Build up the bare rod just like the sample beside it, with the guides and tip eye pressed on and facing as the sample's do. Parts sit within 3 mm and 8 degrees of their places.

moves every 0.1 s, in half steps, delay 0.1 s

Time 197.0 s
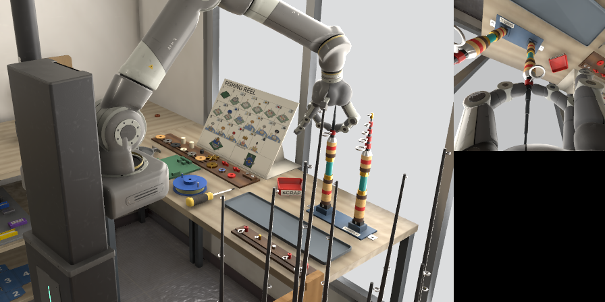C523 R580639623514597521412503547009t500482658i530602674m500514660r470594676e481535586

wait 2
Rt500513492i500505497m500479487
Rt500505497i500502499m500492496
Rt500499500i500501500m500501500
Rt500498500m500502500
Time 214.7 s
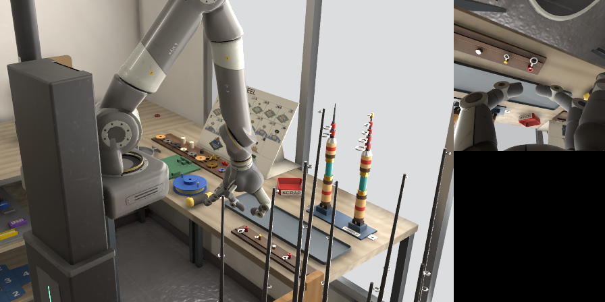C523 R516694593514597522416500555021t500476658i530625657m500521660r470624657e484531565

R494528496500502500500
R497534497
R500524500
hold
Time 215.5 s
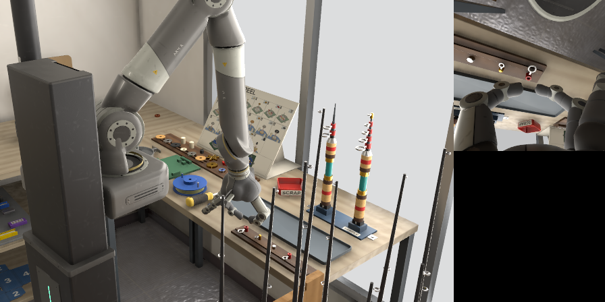C523 R515700592514597522417500555021t500476658i530625657m500521660r470624657e487536576

R500524500
R501530502
R500526500
R500514500
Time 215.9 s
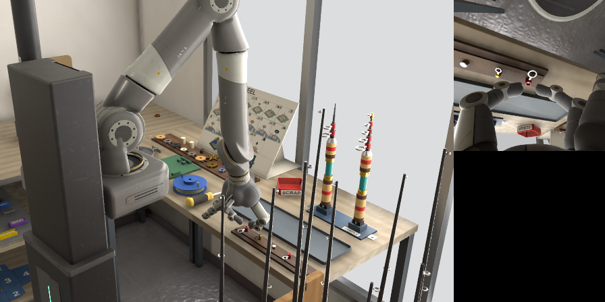C523 R515705592514597522417500555021t500476658i530625657m500521660r470624657e490540581

hold
hold
hold
Rt500505499m500495500
hold
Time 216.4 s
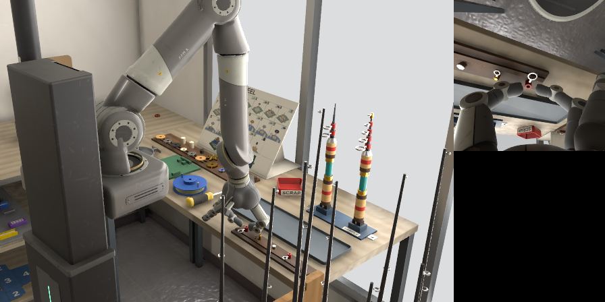C523 R515706592514597522417500555021t500476658i530625657m500521660r470624657e492542583

hold
Rt500504500m500495500
Rm500495500
Rt500503500m500495500
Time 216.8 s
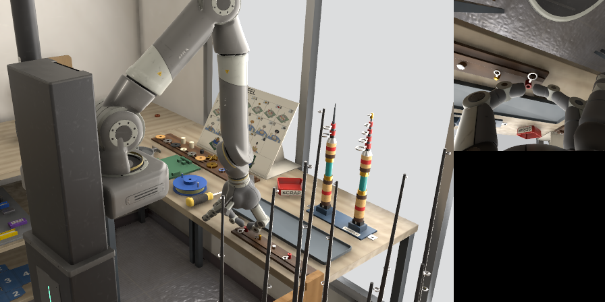C523 R515706592514597522417500555010t500481658i530625657m500515660r470624657e492542583

Rt500504500m500495500
Rt500504500m500495500
Rt500500499m500499500
Rt500501498i500498502m500496497r500498502
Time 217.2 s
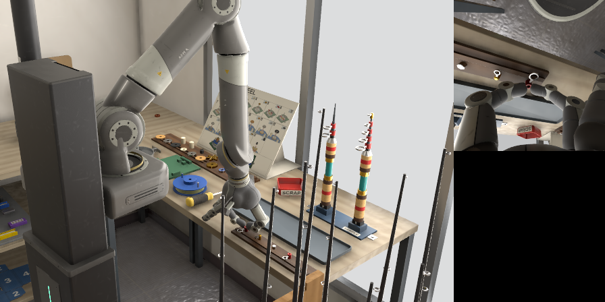C523 R515706592514597522417500555005t500484658i530625657m500512661r470624657e492542583

Rt500503497i500494505m500493495r500493506
Rt500505497i500492506m500492495
R499490498i500492506r500492506
R499474498t500506497i500492506m500491496r500492506
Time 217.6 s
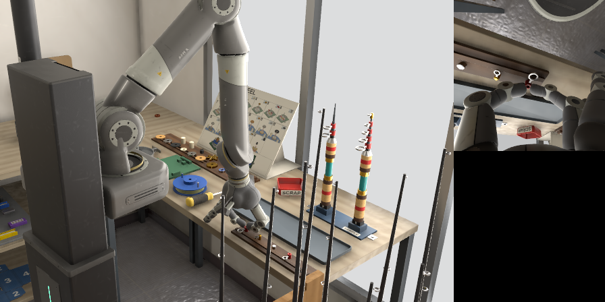C523 R515706592514597522417500555005t500483658i530620661m500511660r470620661e492542583

R500458500i500492505r500492506
R501448502i500492505r500492505
R503452503i500492505r500492505
R508464503i500492505r500492505
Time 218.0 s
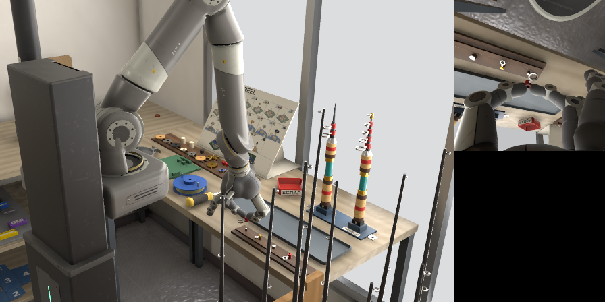C523 R515696592514597522417500555005t500483658i530609668m500511660r470609669e486534574

R508474503i500492505r500492505
R510476504i500492504r500492505e489486457
R510476504i500492504e481486486
R510476504e471486514
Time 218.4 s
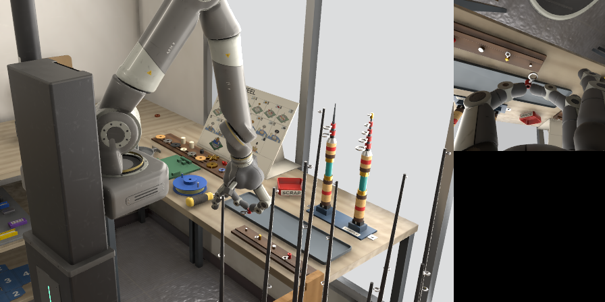C523 R517690593514597521417500555005t500483658i530600674m500511660r470600674e482529564

R506476504e468486526
R510470504e463484530
R521460509e455484533
R531450513e452484530
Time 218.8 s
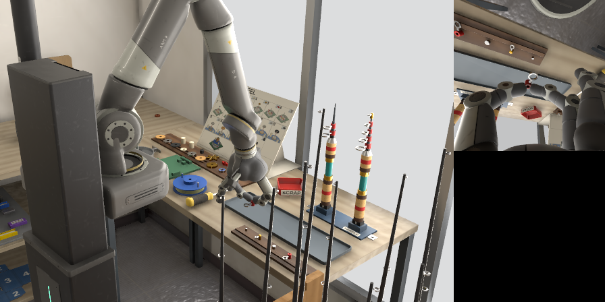C523 R520684594514597522417500555005t500483658i530596676m500511660r470598675e475526568

R537444517e453484522
R544432519
R550420521
R553416524
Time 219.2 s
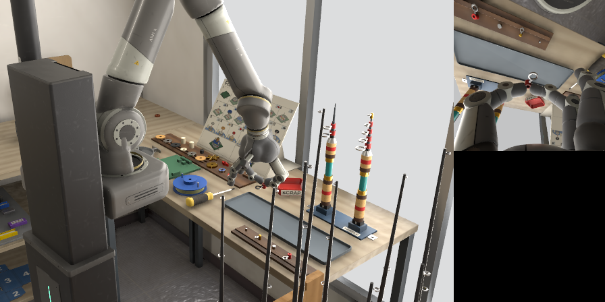C523 R529670598514597522416500555005t500483658i530596676m500511660r470598675e464522572

R556416525
R557416524
R555414523
R555414523
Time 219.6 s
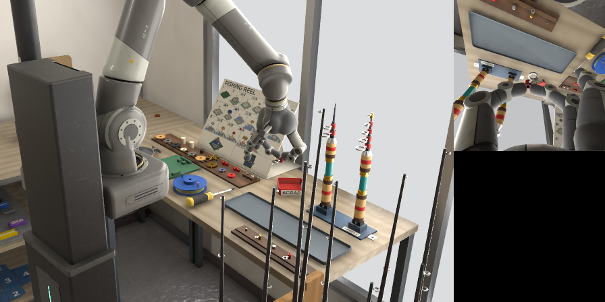C523 R541651603514597522417500555005t500483658i530596676m500511660r470598676e458520572

R555416523
R556416525
R556416525
R556416525
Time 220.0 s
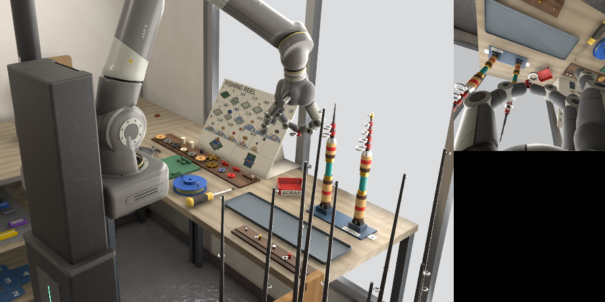C523 R551634607514597521417500555005t500483658i530596676m500511660r470598676e457520572

R556420527
R560430530
R563444537
R563466543
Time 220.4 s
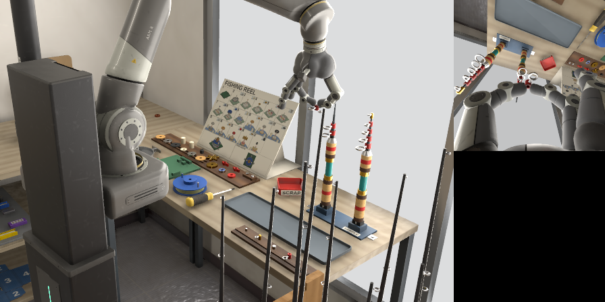C523 R566615614514597521417500555005t500483658i530596676m500511660r470598676e462522576

R561484544
R550496538
R536502529
R517504515
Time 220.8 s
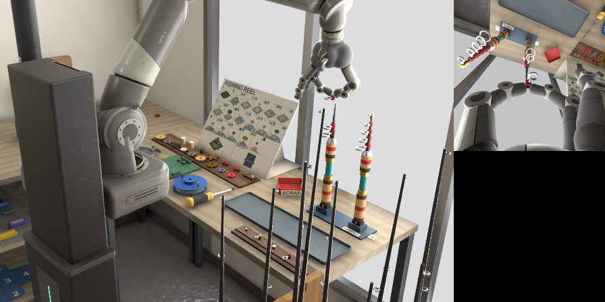C523 R578611622513597521417499555005t500483658i530596676m500511660r470598676e472529583

hold
hold
R499498498
hold
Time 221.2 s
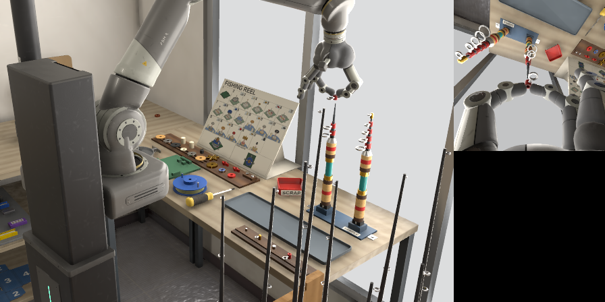C523 R579612623514597522417500555005t500483658i530596676m500511660r470598676e474531585

hold
R500502500500496500500
R502504499500494500500
R502506499500492500500
R502506499500490500500
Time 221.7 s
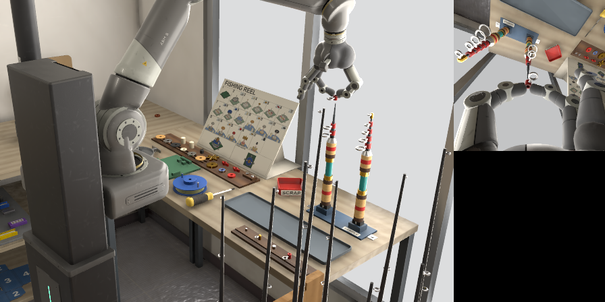C523 R579612623514597522416500554005t500483658i530596676m500511660r470598676e475531585

R500510500500492500500
R500514500500494500500
R500520500
R500526500e505502496
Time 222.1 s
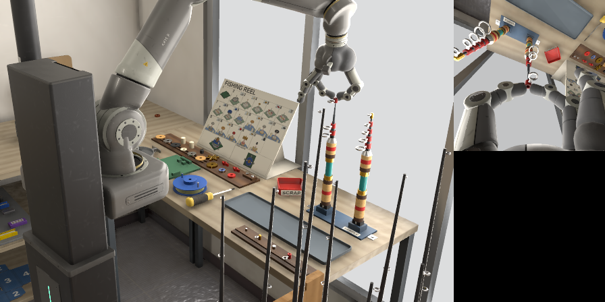C523 R579614623512597523412500548005t500483658i530596676m500511660r470598676e476532585

R500536500
R501544497
R500542500
R498532501
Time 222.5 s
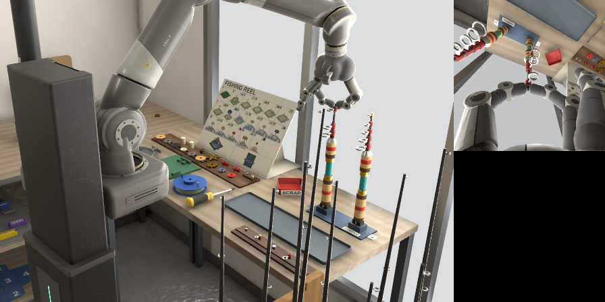C523 R579621623512597523412500548005t500483658i530596676m500511660r470598676e478533585

R500522500
R500520500
R500516500
hold
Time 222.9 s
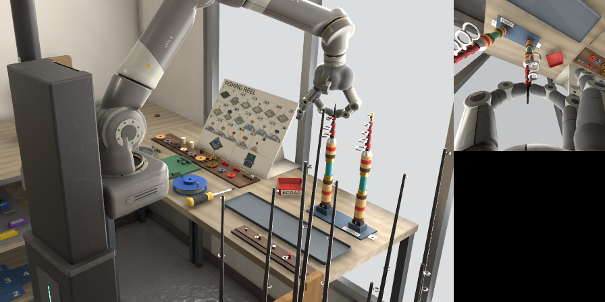C523 R579627623512597523412500548005t500483658i530596676m500511660r470598676e479534586

hold
hold
R500504500500498500500t500508496i500501500m500488493r500502499
R500504500500496500500t500513493i500504498m500481487r500503498
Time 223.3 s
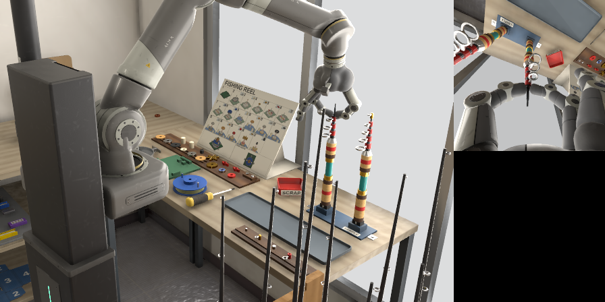C523 R579628623512597523412500548005t500483658i530596676m500511660r470598676e479534586

R500510500t500517489i500502499m500474481
R501518502t500518489i500499500r500501499
R501524502m500473480r500498501
R501530502i500498501r500496501
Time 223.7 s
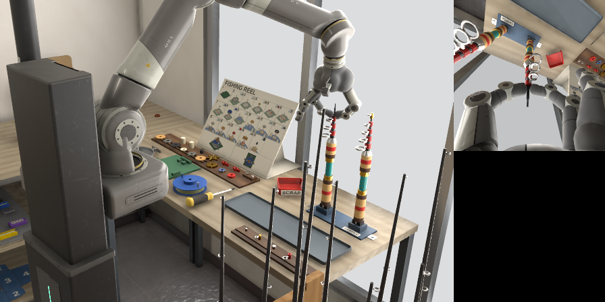C523 R579629623513596523411500546005t500483658i530598675m500511660r470601674e479534586

R501534502i500498501m500473481r500496502
R499536503
R498536501m500472482r500498501
R498534501
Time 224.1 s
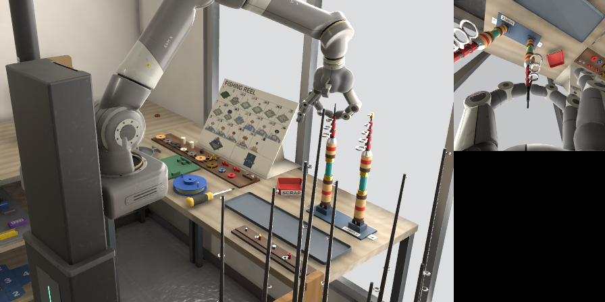C523 R580629623513596524411501546005t500484657i530595676m500512659r470597676e479534586

R498524501
R498514501
R500506500
R499498498
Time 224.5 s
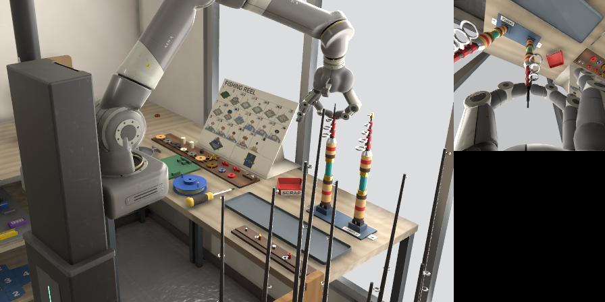C523 R579629623513596523411500546005t500484657i530595676m500512660r470595676e479534586

R499494498
R500492500
R500492500
hold
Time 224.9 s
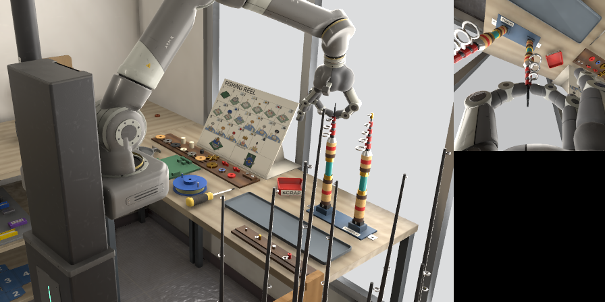C523 R579628623512597523411500546004t500484658i530595676m500511661r470595676e479534586

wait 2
R500502500
R500506500
R500506500
hold
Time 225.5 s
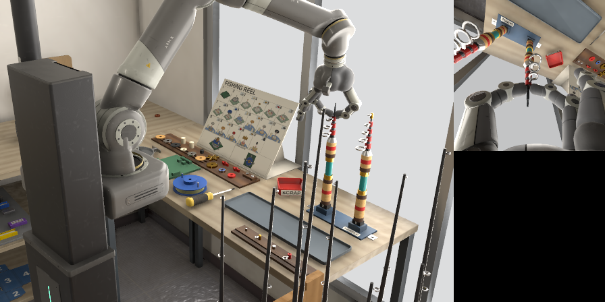C523 R579628623512597523411500546004t500484659i530595676m500511661r470595676e479534586

hold
Rt500510494m500485491
Rt500500501m500499500
Rt500498500m500501500
Rt500497500m500503500
Rt500495500m500505500
Rt500492500i500508496m500509500r500509496
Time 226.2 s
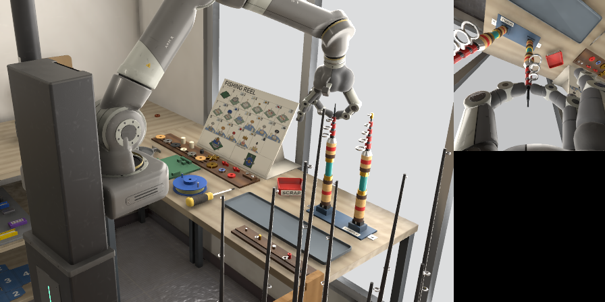C523 R579629623512597523411500546007t500482659i530595676m500512661r470595676e479534586

Rt500495499i500519490r500517491
Ri500520488m500506499r500520488
Rt500500499i500517489r500519486
Ri500511491m500501499r500513490
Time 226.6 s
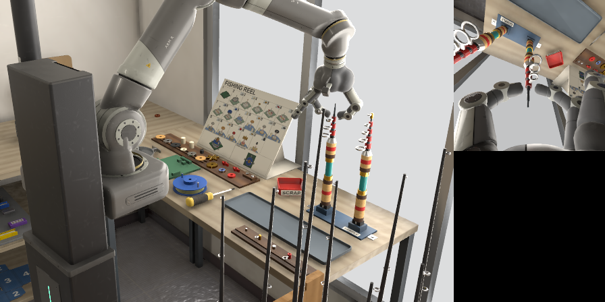C523 R579629623512597523411500546021t500476658i530612667m500520661r470611667e479534586

Ri500510492r500510492
hold
R498490494r500503497
R492474486i500502498
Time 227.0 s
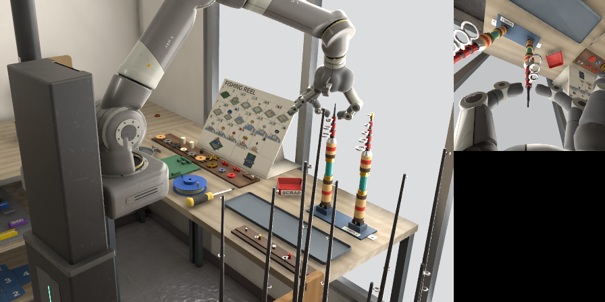C523 R579628623512597523411500546021t500477658i530623658m500521660r470623658e479534586

R483470468r500501499
R472478447
R465502430
R463528426500502500500
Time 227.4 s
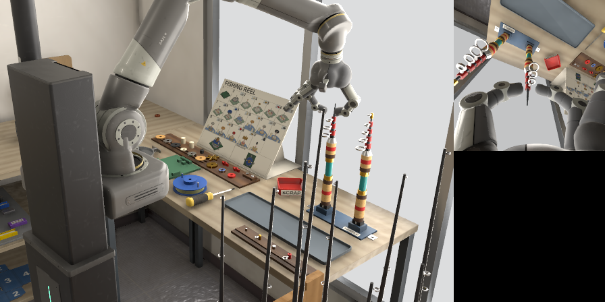C523 R576624616512597523411500546021t500477658i530624657m500521660r470624657e474530582

R464550433
R467566440498502501500
R469574441498504501500
R469576441501504502500e508498482
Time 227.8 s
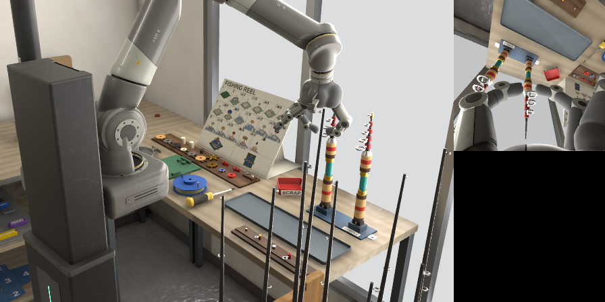C523 R568633602513597523412500547021t500477658i530625657m500521660r470624657e469526576

R470574443500504500500
R469574441500504500500
R468576444
R468576444500504500500
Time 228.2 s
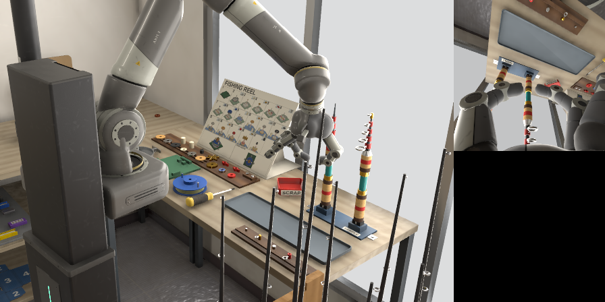C523 R560652587513596523413500550021t500477658i530625657m500521660r470624657e472526573

R469576441
R468574442498504501500
R468576444
R470576443500504500500
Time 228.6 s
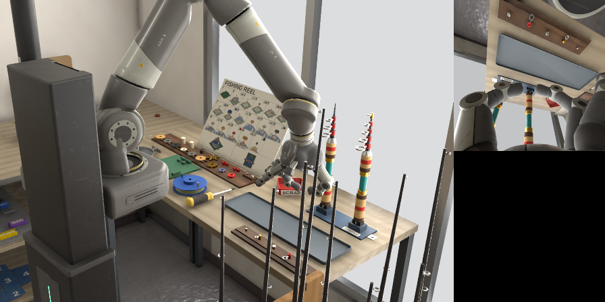C523 R554667576513597522415500552021t500477658i530625657m500521660r470624657e478528571

R469574441
R468574442500504500500e545524458
R471574449
R479574459
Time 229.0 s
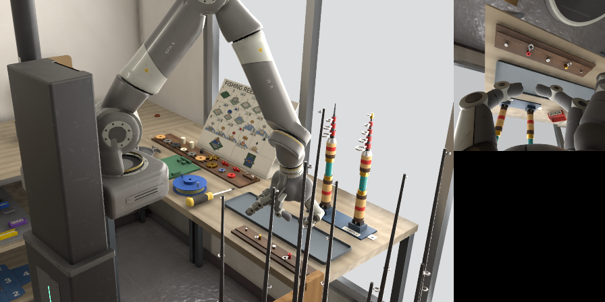C523 R546686562514597522416500555021t500477658i530625657m500521660r470624657e488533564

R485566474500502500500
R493550488
R497530497
R500512500
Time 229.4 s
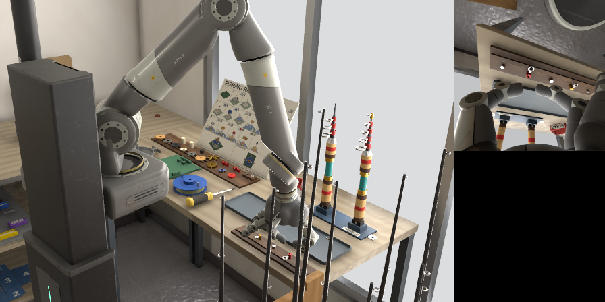C523 R543699557514597522417499556021t500477658i530625657m500521660r470624657e497541556

R500502500
hold
hold
R500512500
R502526499
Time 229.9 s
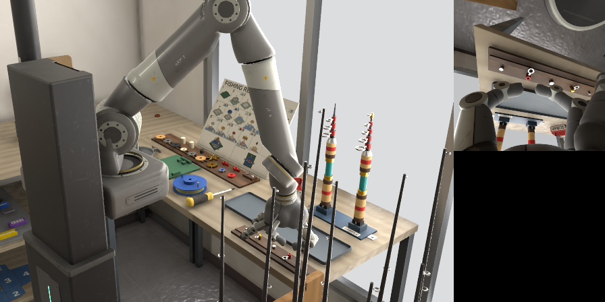C523 R543700557514597522417500556021t500477658i530625657m500521660r470624657e499542556

R502530499
R500524500
R498514501
hold
